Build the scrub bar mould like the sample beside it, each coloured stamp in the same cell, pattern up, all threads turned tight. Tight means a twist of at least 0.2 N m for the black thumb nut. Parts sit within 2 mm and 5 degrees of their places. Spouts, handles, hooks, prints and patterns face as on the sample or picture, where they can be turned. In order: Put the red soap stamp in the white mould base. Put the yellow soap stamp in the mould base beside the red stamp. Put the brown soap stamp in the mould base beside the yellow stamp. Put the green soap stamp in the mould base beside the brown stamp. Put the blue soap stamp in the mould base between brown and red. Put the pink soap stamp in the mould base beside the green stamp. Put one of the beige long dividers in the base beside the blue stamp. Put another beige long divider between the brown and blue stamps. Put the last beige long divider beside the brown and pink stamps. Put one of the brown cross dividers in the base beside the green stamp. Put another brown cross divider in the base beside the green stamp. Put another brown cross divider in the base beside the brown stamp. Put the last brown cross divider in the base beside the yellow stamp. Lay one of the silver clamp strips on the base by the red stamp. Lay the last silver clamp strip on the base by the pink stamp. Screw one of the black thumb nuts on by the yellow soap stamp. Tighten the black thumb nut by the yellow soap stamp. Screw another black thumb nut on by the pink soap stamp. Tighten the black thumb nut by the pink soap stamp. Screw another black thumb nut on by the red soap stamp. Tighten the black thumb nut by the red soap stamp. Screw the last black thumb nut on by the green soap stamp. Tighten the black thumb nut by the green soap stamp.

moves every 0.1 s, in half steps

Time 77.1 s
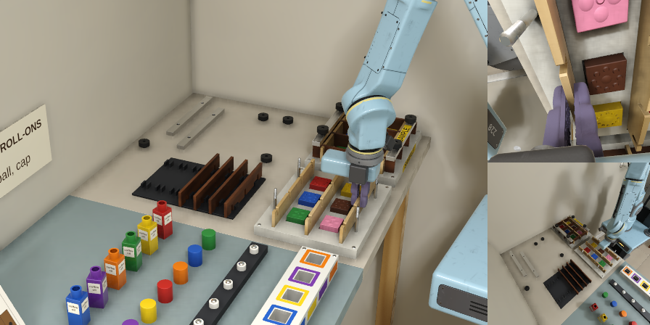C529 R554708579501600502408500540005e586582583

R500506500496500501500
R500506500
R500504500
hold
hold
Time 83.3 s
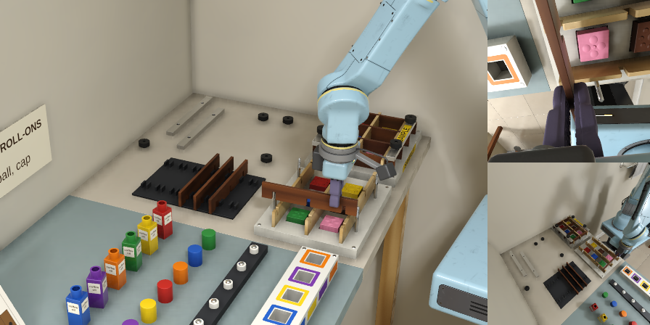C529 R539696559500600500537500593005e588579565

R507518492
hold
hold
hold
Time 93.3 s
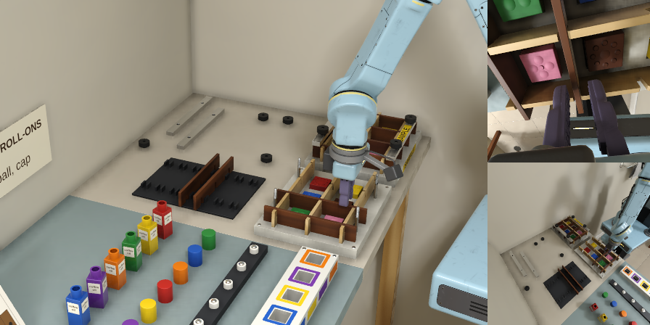C529 R545701573500600501537499593018e586581570

R463434531500470500500
R443450551500452500500
R429470562500442500500
R424484568500438500500
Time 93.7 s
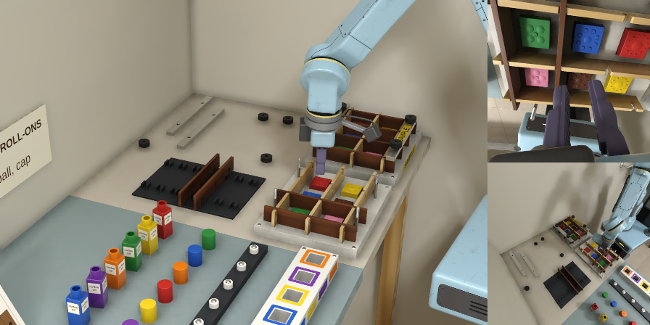C529 R532691584500600501502499600018e589580577

R424492568500438500500
R422496570500436500500
R424498568500436500500
R426500567500436500500
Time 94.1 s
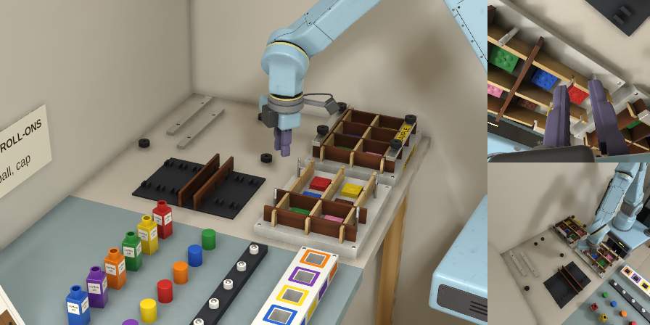C529 R516691599501600500455500590018e580587589

R427504566500438500500
R429508565500440503500
R433514561500444503500
R439522555500448500500
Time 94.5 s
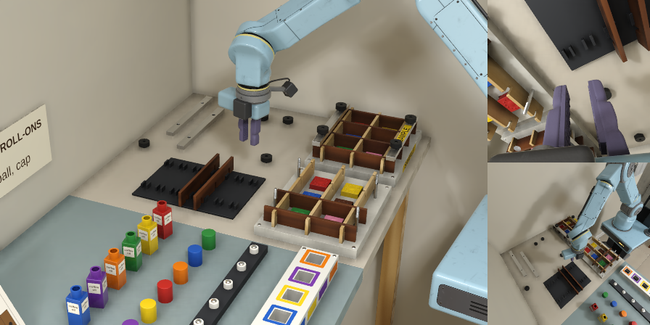C529 R501693613500600500422500562018e571598600

R445532547500454500500
R453544541501462502500
R469546529501474502500
R484542512500486500500
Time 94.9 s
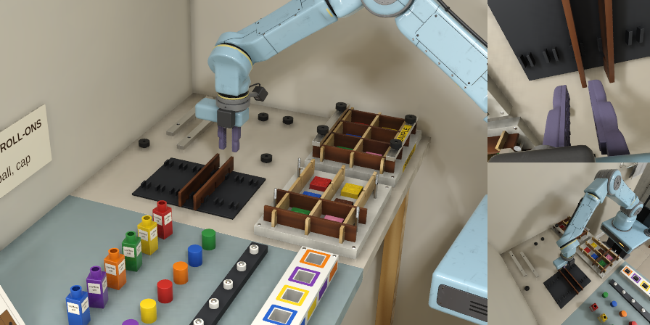C529 R492702621501600500409501541018e563611608

R495528504
R498512501
hold
hold
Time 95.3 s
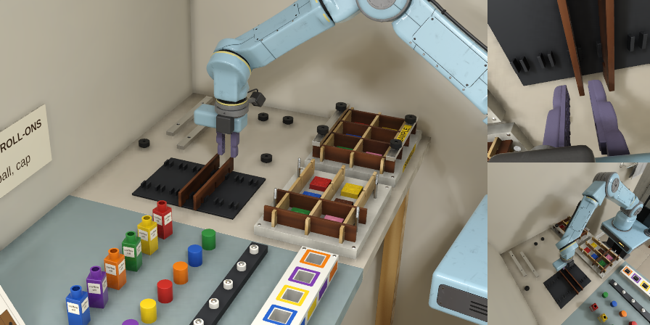C529 R492704621501600500408501540018e562613609

R493510490
R487518483
R485526484500498500500
R491526495
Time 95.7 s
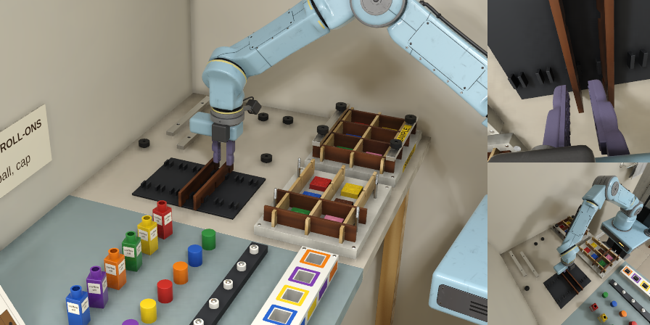C529 R490708619501600500408501539018e560616608

R494526499
R497522500500500500482
R499512498
hold
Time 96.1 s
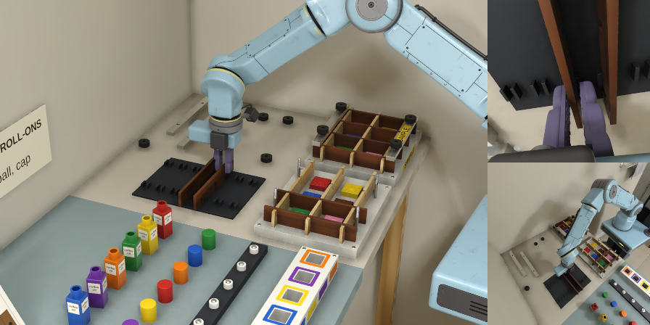C529 R489712618501600500408501539006e558618608

hold
hold
hold
R500498500
R500480500
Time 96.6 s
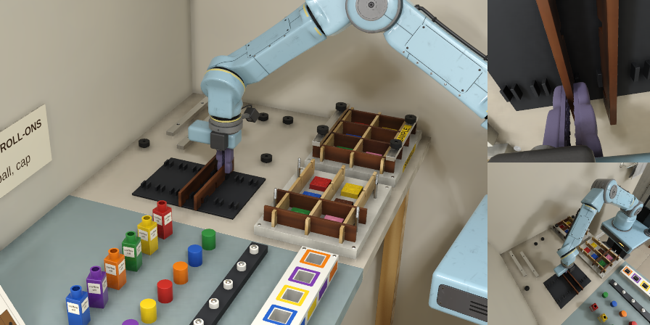C529 R489712618501600500408500539005e558618608

R502458499500502500500
R515432493500510500500
R532420486500522500500
R558426473500540500500
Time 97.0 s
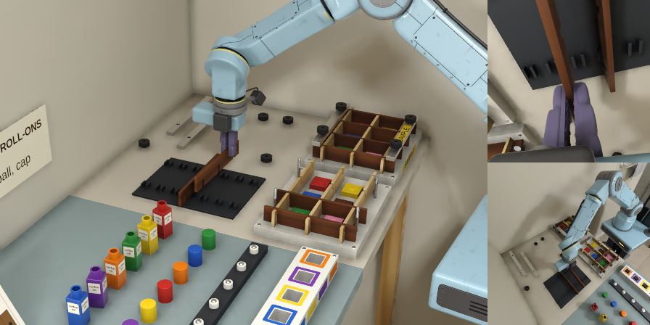C529 R492699617500600501412500547005e563609605

R579448462500556500500
R590470459500562500500
R594482455499566498500
R594492455499568498500
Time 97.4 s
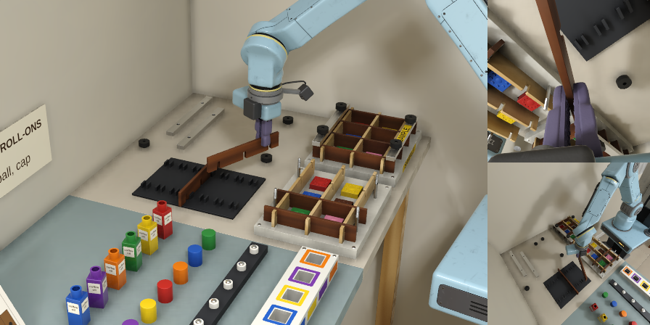C529 R511691608500600501441500581005e576592596

R596498457499568498500
R597502456500568500500
R593502457502566499500
R591504458500564497500
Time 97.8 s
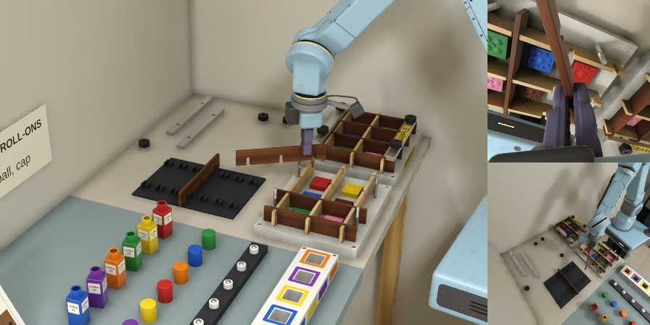C529 R531691598500600501488499599005e588582585

R590508459499562498500
R583514464500558500500
R571520468500550500500
R550526477499536498500
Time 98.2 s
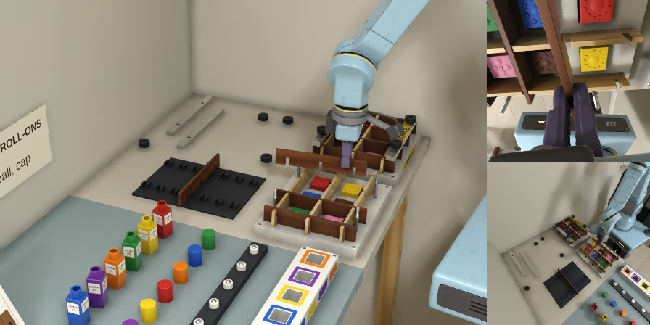C529 R549694590500600501531499595005e596577578

R527526486500520500500
R511518494500508500500
R504506499
hold
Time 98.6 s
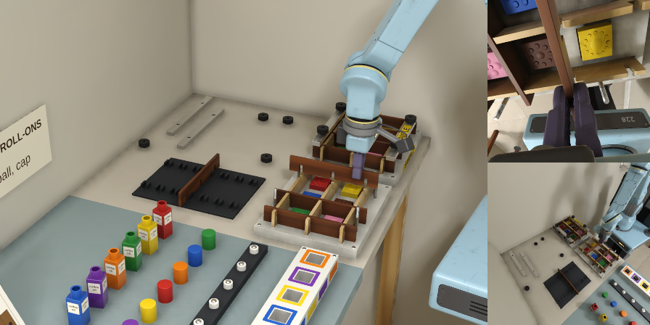C529 R553697588500600501539499592005e595577577

R500500500500500500500
R499502498
R499514498
R498526501
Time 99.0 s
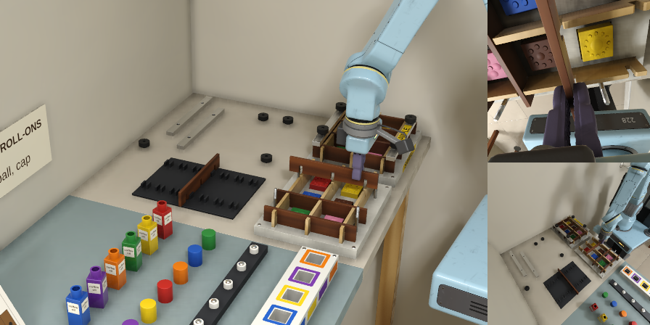C529 R553699588500600501539499592005e594577577

R498530501
R500528500
R502524499
R500520500
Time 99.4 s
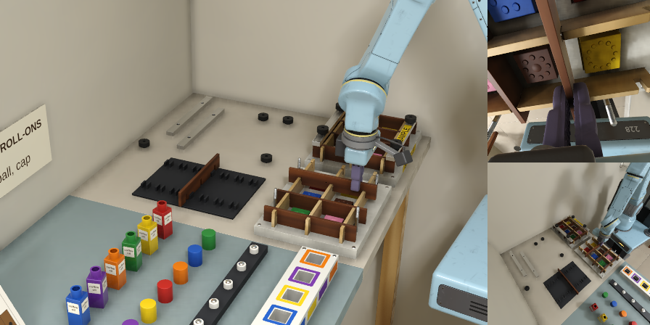C529 R553705588500600500539499592005e588580579

R500520500
R500520500
R500514500
hold
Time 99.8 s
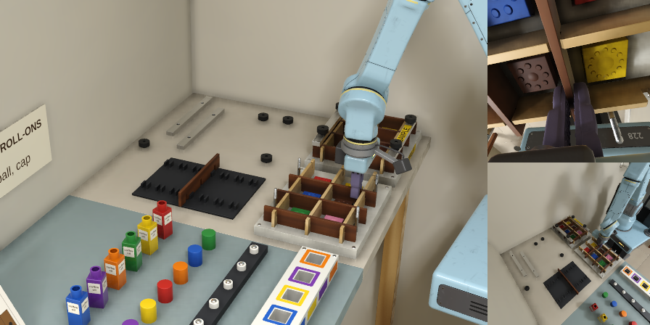C529 R553708588500600500539499592005e585582580

hold
R500502500500500500512
hold
hold
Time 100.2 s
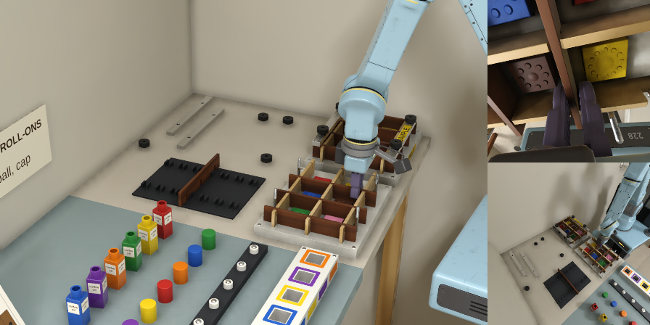C529 R553708588501600500539499592015e585582580

hold
R499494498
R496476495
R488454497500496500500
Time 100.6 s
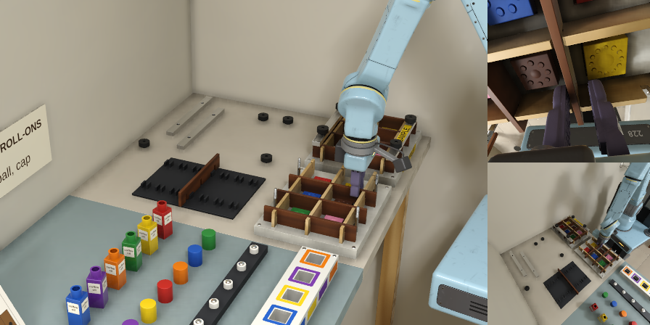C529 R553706588501600500540499592018e587581579

R478434507500486500500
R456440521500472500500
R432464537500454500500
R413488547499442498500
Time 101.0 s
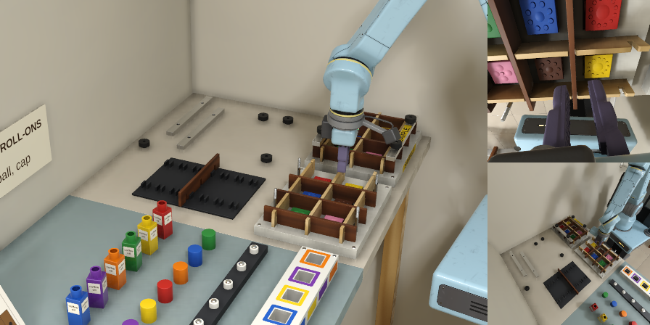C529 R543695592500600501520499598018e592579580

R408498551500438500500
R407500549498440501500
R408500548498440501500
R409502549500440500500
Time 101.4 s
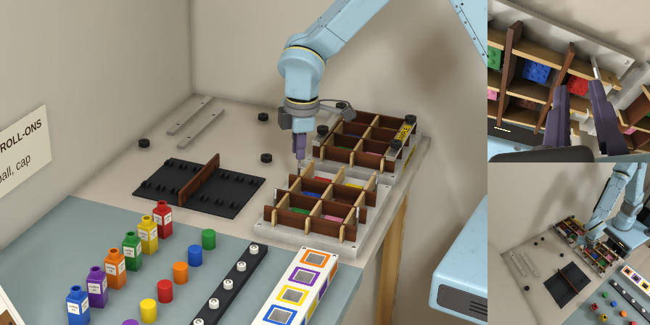C529 R523694603501600500474500597018e581587591

R409502549501440502500
R413502547501440502500
R414502546501442502500
R416508545500446500500
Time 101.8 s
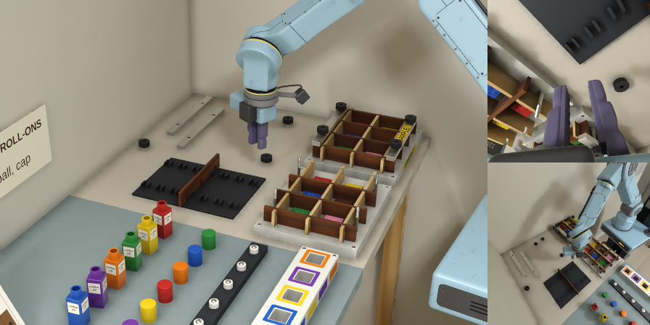C529 R504695613501600501435500576018e571599601

R422512542498448501500
R429520539498452501500
R437530536501456502500
R451538525501466502500
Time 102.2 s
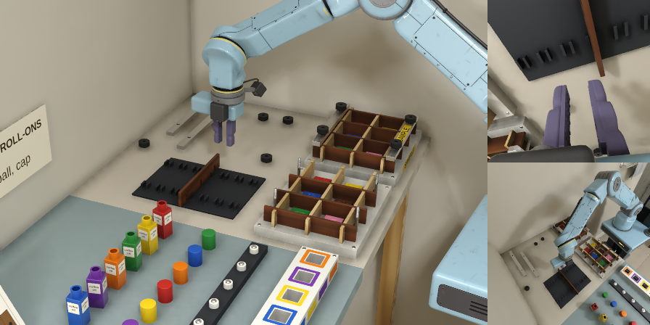C529 R488699622501600500412501547018e561614608

R473536514501482502500
R489526506500494500500
R497512502500498500500
hold
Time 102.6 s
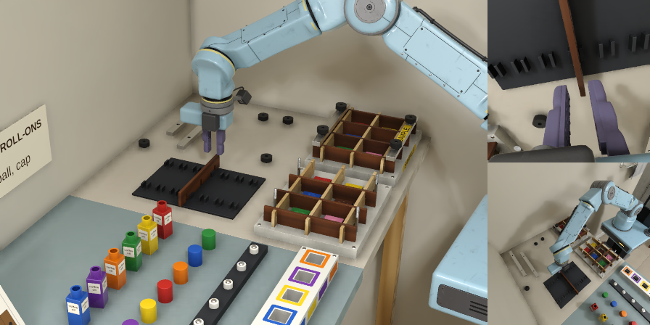C529 R485705624501600500408501540018e557620609

hold
hold
R491508489
R484518482
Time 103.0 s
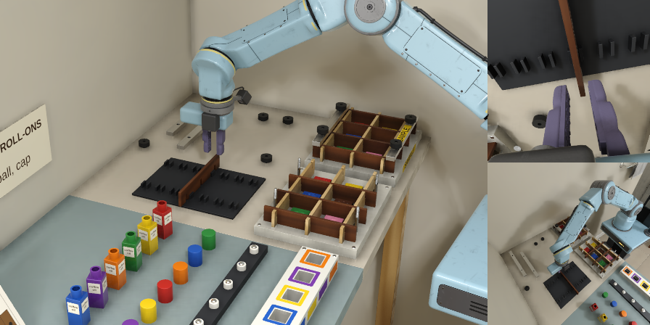C529 R484705624501600500408500540018e557620609

R483526485
R491526495
R496526498
R496522498500498500482
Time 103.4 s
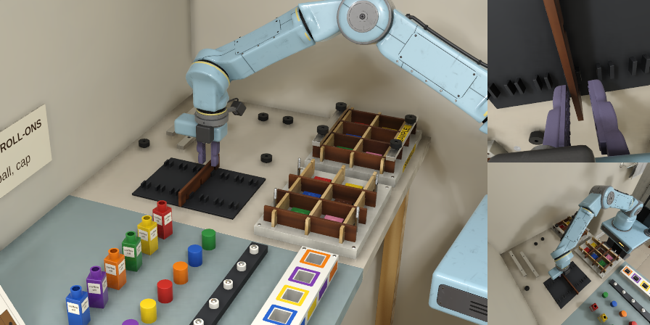C529 R482711622501600500408501540018e554624608

R497512500
hold
R500500500
hold
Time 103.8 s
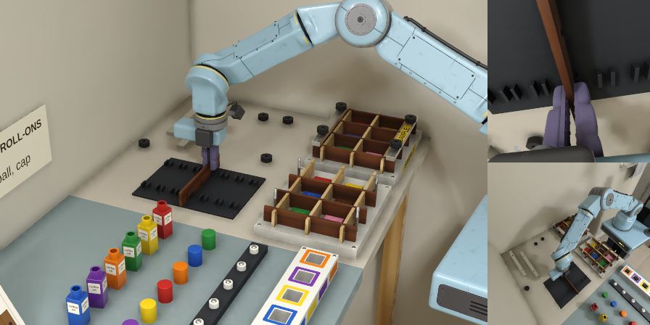C529 R481712622501600500408501539005e554626608

hold
R500496500
R500480500
R502456499500502500500
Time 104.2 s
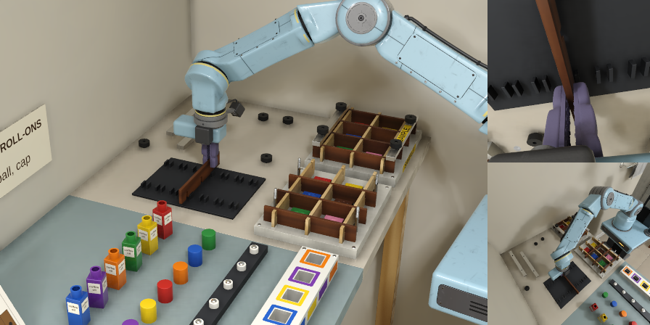C529 R481709622501600501408500539005e554625608

R512428496500508500500
R525414493500514500500
R554416489500530500500
R578434483500544500500
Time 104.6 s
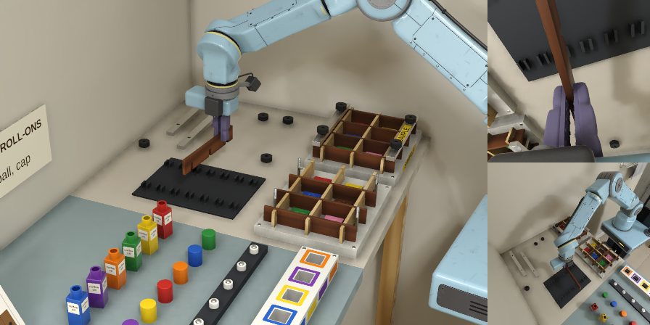C529 R489693620500600501416500554005e561612605

R597452478500556500500e575410483
R605472475500560500500
R609488477499562498500
R610496476499564498500
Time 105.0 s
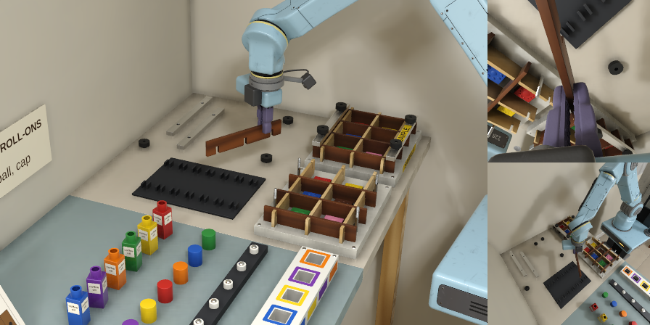C529 R512687614500600501448500585005e577593600

R610500476499564498500
R607500476500562500500
R606502477502562499500
R606504477500560497500
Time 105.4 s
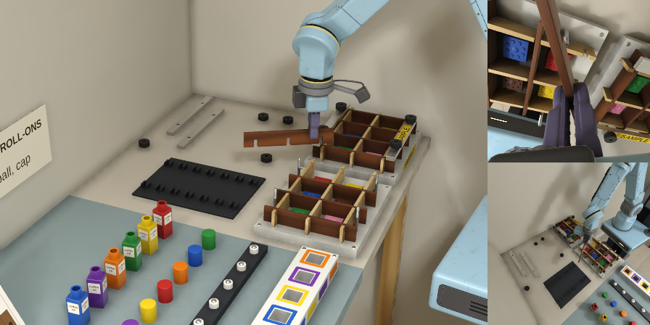C529 R535687609500600501492499600005e591582591

R597510478499556498500
R591516481500554500500
R585526483500548500500
R572534485500540500500
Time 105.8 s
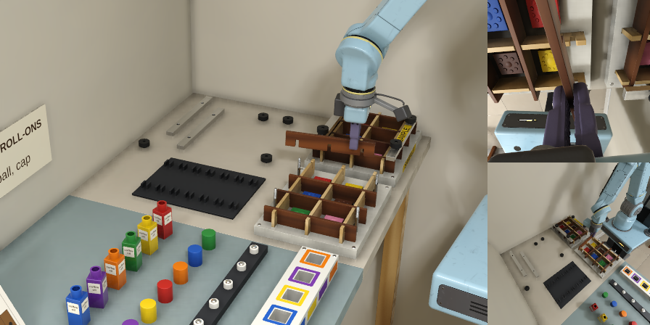C529 R555691604500600501530499595005e601576584

R545538490500528500500
R524536495500514500500
R509522498
hold
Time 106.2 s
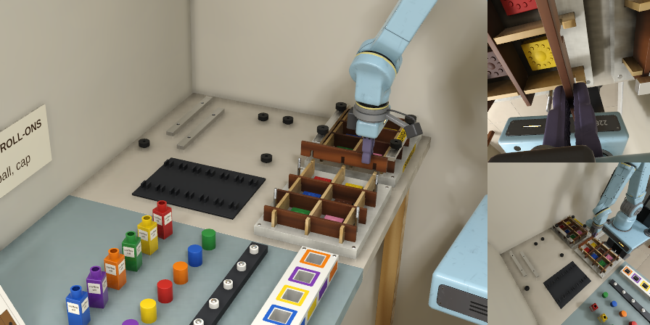C529 R560697603500600501539499592005e599577585

hold
hold
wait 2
R500514500
R500528500
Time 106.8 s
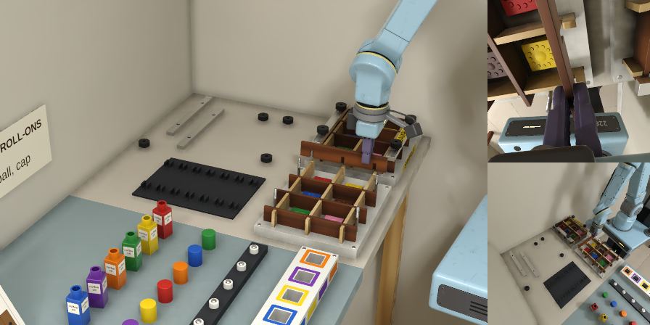C529 R560698603500600501539499592005e598577586

R497534500499502498500
R499530498
R500524500
R502520499
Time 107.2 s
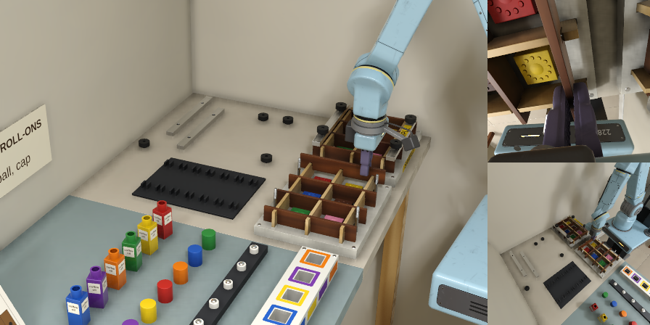C529 R559705603501600500540500592005e593580589

R500520500
R500520500
R500512500
hold
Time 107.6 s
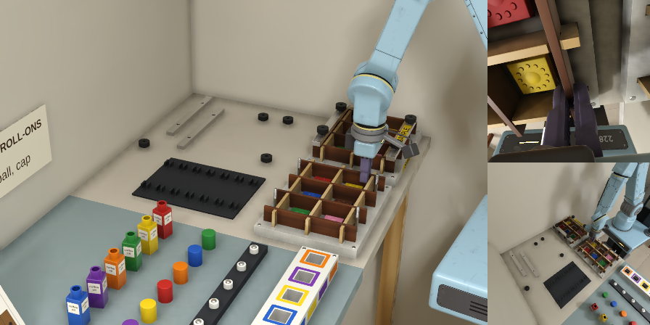C529 R559708603501600500540500592005e589582590

hold
R500504500500500500512
hold
hold
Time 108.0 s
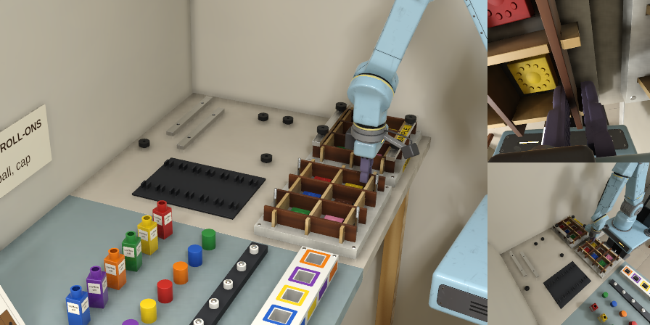C529 R559708603501600500540499592017e589582590

hold
R499494498
R496472495
R489450499501496502500
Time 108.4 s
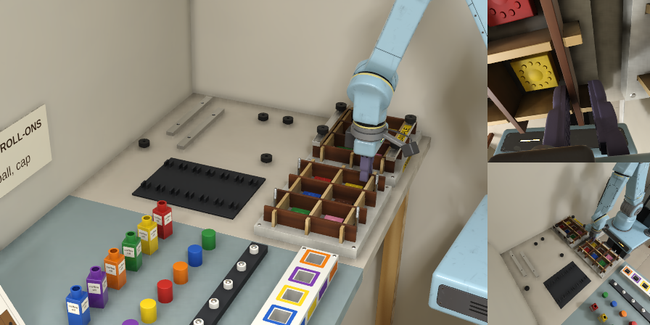C529 R559706603501600500540500592018e591581589

R477434513501490504500
R460436533502480506500
R439452552503468508500
R425472563506462508500
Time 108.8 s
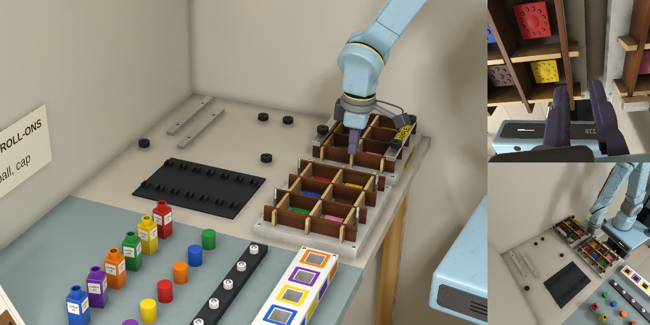C529 R551694609496600502526499597018e598578588

R418484568507460510500
R420492569509460511510
R420498569509460511500
R418500571511460511500
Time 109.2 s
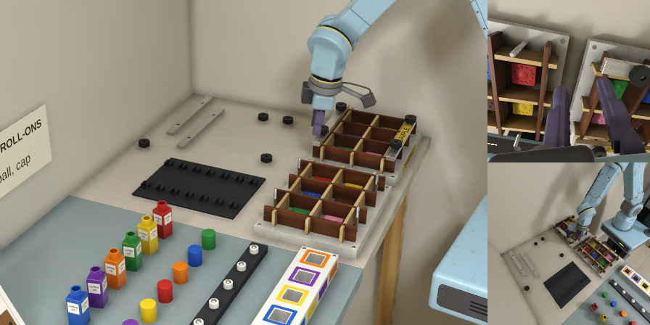C529 R533691624488599505496494600028e593583598

R417502569511460511500
R417500569513460510500
R418500571515462509500
R417500569515462509500
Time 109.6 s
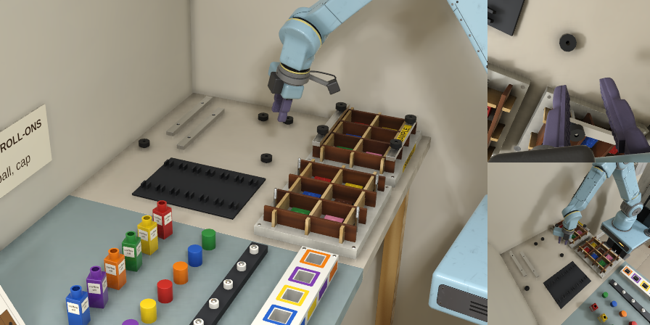C529 R516691639480597509468484593028e586592608

R417500569515460509500
R418500571516460508500
R420500569516462508500
R417502569516462508500
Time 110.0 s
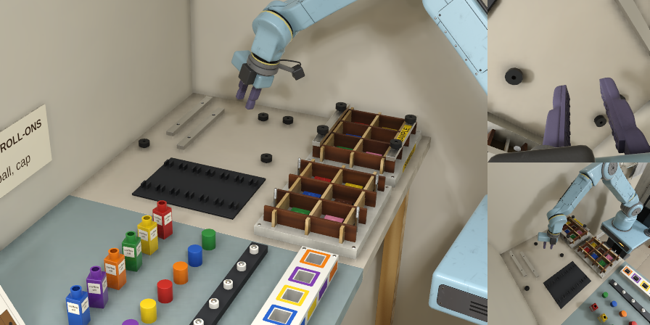C529 R498691655471595513443472578028e579604619

R417504569518462507500
R422506565519464508500
R426512562519466508500
R433524557516470505500
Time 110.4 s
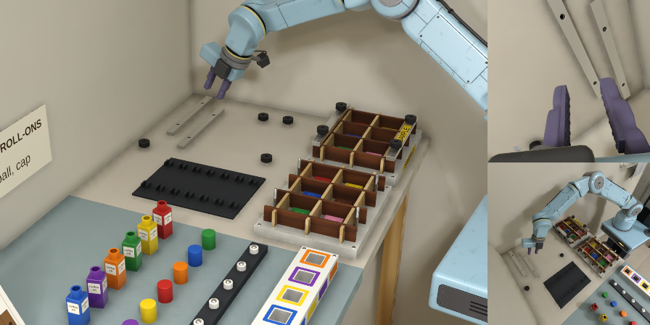C529 R482692669463592516427461555028e571621627

R436534552516472505500
R449546542514478505500
R462554532511484504500
R475556519508490501500
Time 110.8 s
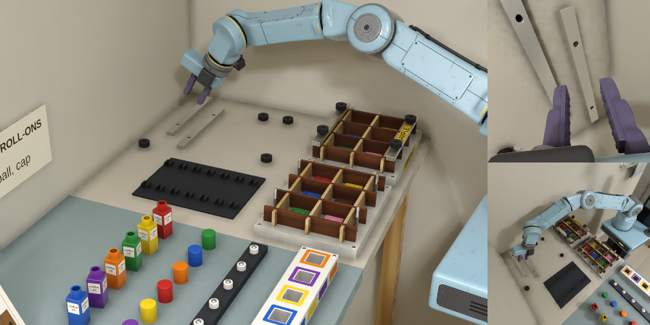C529 R471701679458589518419454538028e562641630

R486548508
R494530502501498502500
R498514501
hold
